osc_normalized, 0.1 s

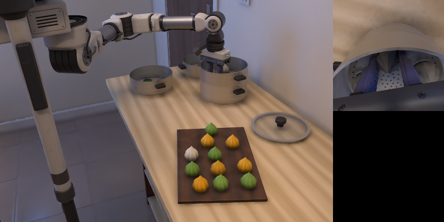R 771 23 90, 1 0 -100, -32 95 -1, 32. Base. Camera 94 -1033 644, 35 80 -48, 90 -43 -6

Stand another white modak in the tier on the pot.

[0.000, 0.000, 0.000, 0.000, 0.000, 0.000, 0.06, 0.000, 0.000, 0.000]
